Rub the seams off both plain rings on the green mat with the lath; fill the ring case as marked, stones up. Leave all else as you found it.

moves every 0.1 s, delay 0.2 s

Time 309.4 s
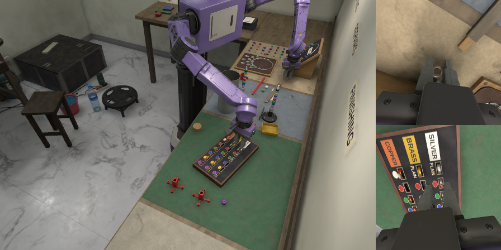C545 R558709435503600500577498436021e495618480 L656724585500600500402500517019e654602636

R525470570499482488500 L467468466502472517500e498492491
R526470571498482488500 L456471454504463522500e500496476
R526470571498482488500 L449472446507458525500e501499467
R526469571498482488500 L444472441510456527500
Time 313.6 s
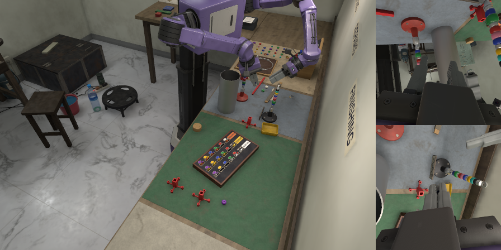C545 R583679504542591503590458492006e483601484 L609687525424565495475463411037e648606598

R472521439503513510500e489512498 L533519513469540479500e507503514
R472521439503513510500 L534519513471542479500
R472520439503513509500 L534519513473544480500
R472520439503514509500 L534519513475545480500
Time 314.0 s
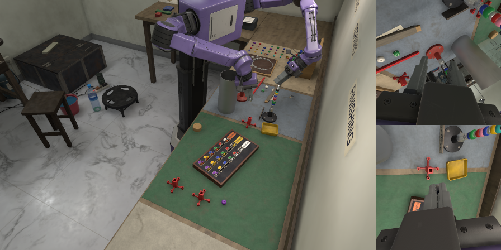C545 R574686483533594502592469477006e477605483 L620694530438579496433445450037e650606603

R472520438502514509500 L534519513478546480500
R472520438502514509500e509511496 L534519513480547480500
R473520439501514509500e512512496 L535518513483548481500
R473520439501514509500e517513495 L535518513485549481500
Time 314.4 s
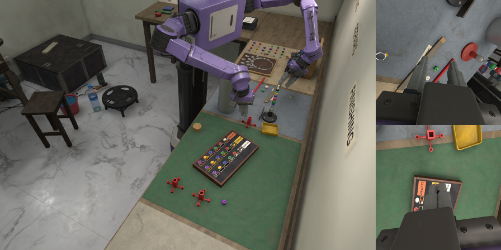C545 R564693463523597502590479462006e476608483 L631700534456590497410456507037e652608607

R473520439500513509500e520515495 L535518513488550481500
R472520439500513509500 L534517513490550481500
R473520440500513509500 L533516513493549482500e504509509
R474518442500513509500 L531515512496546483500
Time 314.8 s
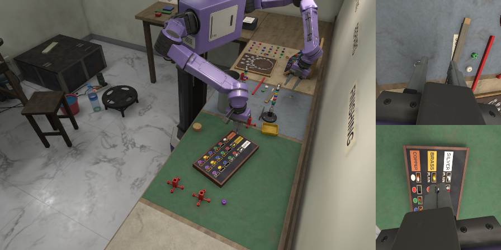C545 R555700443513599501585489448006e481613481 L643706538476597499423482561037e653610611

R478516450499512507500 L526514510498538486500
R483514461499509506500 L519514507499527490500
R489514474498506504500 L511516504500516494500
R495516486 L505520503500508497500
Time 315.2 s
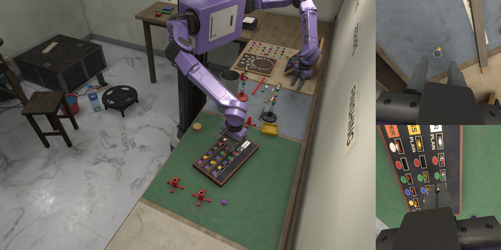C545 R546706423503600501577498436006e491620480 L653712542495600500463498593037e655612613

R498516494 L501521501
R500514498 L500516500
R500510500 L500510500
hold
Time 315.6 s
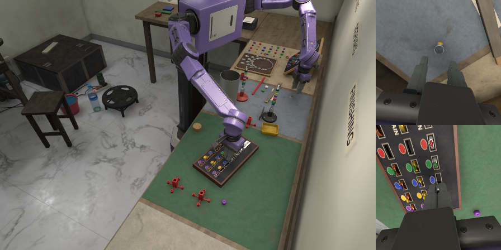C545 R543712417500600500573500432006e497626480 L656718543500600500477500597037e655615612

hold
hold
R500501500 L499501500500500500492
R500502500501500500500 L499501500500499500500
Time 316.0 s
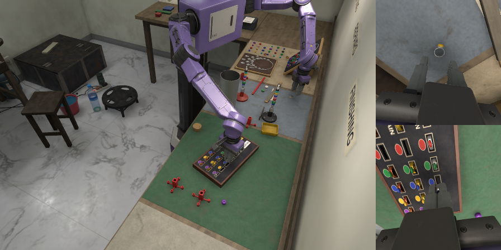C545 R543714417500600499573500432006e498627480 L656720543500600500477500597037e655616611

R500506500 L499504500
R500511501 L498507500500498500500
R500515501 L499513500e500509496
R500517500 L499518500e500512496
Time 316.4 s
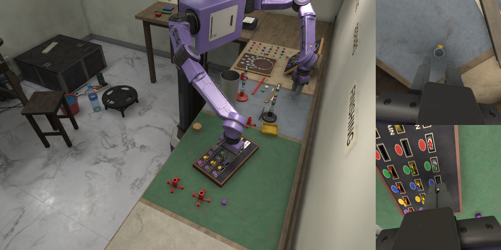C545 R543715417500600500573500432006e499628480 L656721543500600500477500597029e654616611

R500516500 L500518500
R501512500500500499500 L499516500
R500508500 L500510500
hold
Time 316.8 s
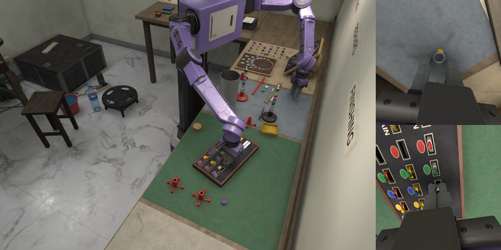C545 R543720417500600500573500432006e501631481 L656726543500600500475500597029e654620609

L500502500
hold
hold
L500500500500500500471
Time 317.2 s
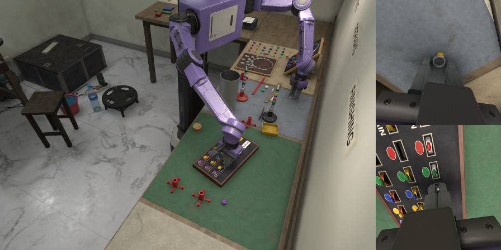C545 R543722417501600500573500432006e501633481 L656728543500600500475500597029e654621609

hold
hold
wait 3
R500500500500500500515 L500497500
R500499500 L500493500
